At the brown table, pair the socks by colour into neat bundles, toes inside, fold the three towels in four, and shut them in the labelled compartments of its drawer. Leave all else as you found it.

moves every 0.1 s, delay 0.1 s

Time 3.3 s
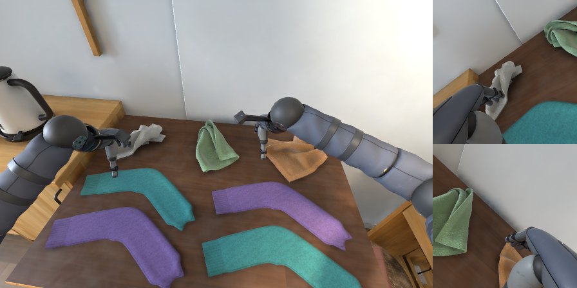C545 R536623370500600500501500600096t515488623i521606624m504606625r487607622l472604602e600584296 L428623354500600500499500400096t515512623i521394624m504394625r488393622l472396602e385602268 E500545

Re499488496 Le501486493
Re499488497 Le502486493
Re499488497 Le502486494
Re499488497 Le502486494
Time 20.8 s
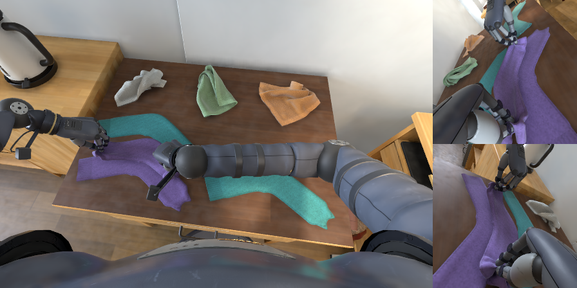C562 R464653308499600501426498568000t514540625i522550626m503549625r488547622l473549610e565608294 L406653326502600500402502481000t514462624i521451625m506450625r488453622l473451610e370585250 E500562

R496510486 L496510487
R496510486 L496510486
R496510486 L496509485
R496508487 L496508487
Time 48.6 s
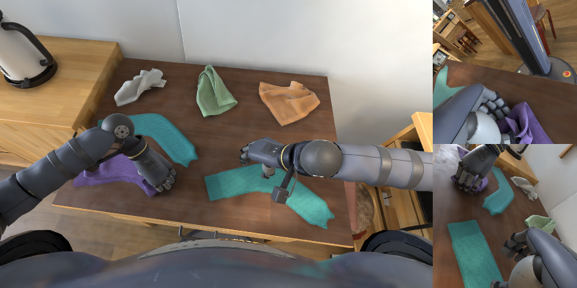C562 R527642304500600500425500566045t515517624i521576625m504577625r487577621l472579610e624582271 L454660300494600506427492568026t515475624i521434625m504434625r487433621l472431609e387605261 E500562

Lt500495500i500505500m500505500r500505500l500506500
L498503502i500505500m500505500r500505500l500506500
Lt499496500i500506500m500505500r500505500l500506500
L498503501t499495500i500506500m500506500r500505500l500506500
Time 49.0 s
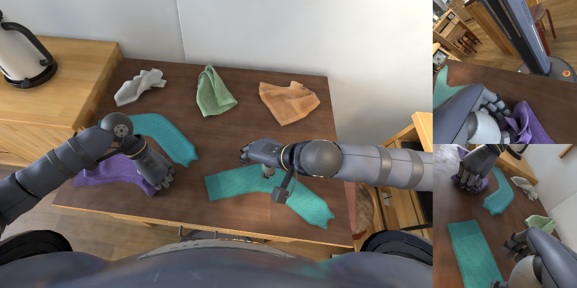C562 R527642304500600500425500566045t515517624i521576625m504577625r487577621l472579610e624582271 L453660300494600506427492568017t516471624i521439626m504439626r487439622l472438610e386604262 E500562

L498503501t499495500i500506500m500506500r500505500l500506500
L498503502t500495500i500507500m500506500r500505500l501506500
L498503502t500499500i500507499m500507499r500505500l501506500
L498503502i500509498m500507499r500505500l500506500
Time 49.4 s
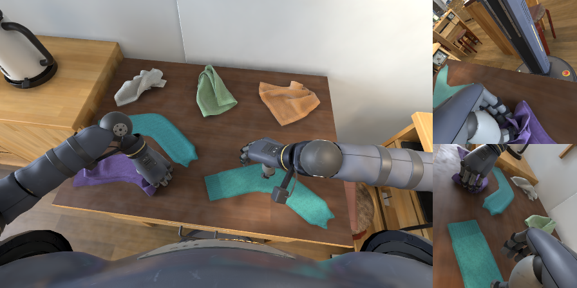C562 R527642304500600500425500566045t515517624i521576625m504577625r487577621l472579610e623582271 L452660301494600506427492568008t516468625i521445627m504445627r487445622l472446610e386604262 E500562

L498503502m500507499r500506500
Lt500491498i499506498m500503498r500505500
L498502501t502477493i498512495m501506496
Lt503466486i497518492m501509495
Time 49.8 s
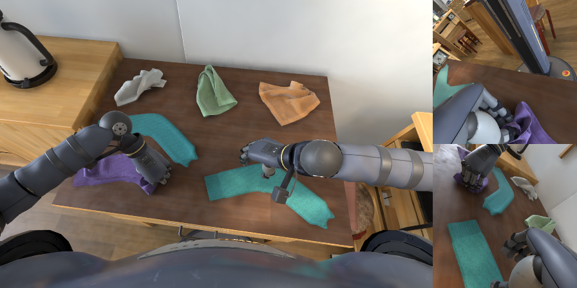C562 R527642304500600500425500566045t515517624i521576625m504577625r487577621l472579610e623582271 L452660301494600506427492568004t515469625i521449626m504449626r487451622l472451610e386604262 E500562

L499503500t504464484i498520491m501510495
Li497521490
Lt504464483m500512494
hold
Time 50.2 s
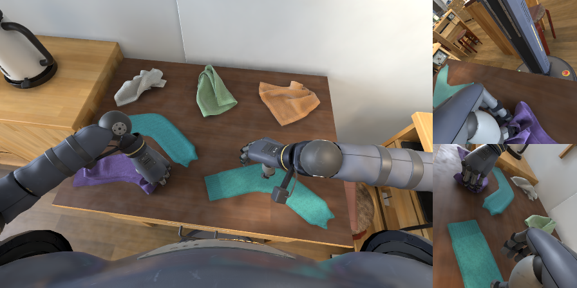C562 R527642304500600500425500566045t515517624i521576625m504577625r487577621l472579610e623582271 L452660301494600506427492568002t515466624i521449626m505449626r487452622l472451610e386604262 E500562

Li497521490
Li497522489
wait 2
L498500501499500500500
L496497502498499499500
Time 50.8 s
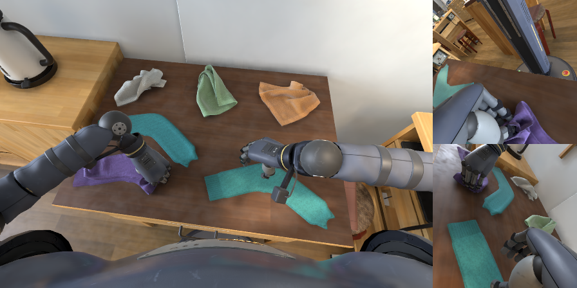C562 R527642304500600500425500566045t515517624i521576625m504577625r487577621l472579610e623582271 L452660301494600506427492568001t515466624i522449626m501450626r487452622l472451610e386604262 E500562

L494493503498497499500
L492489503498496498500
L492488503498495497500
L491488504497494497500
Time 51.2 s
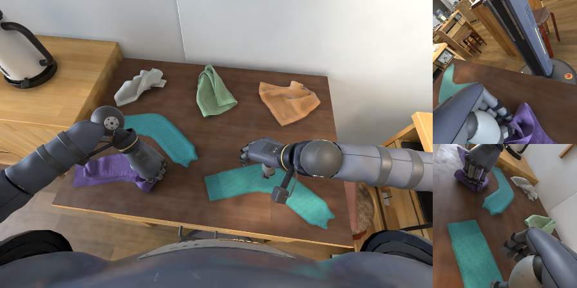C562 R527642304500600500425500566045t515517624i521576625m504577625r487577621l472579610e624582270 L449656302497600502424496565001t515465624i522448626m501450626r487452622l472451610e384602262 E500562

L490489504497494497500
L490489505498493496500
L490490505498491496500
L489490504497490496500
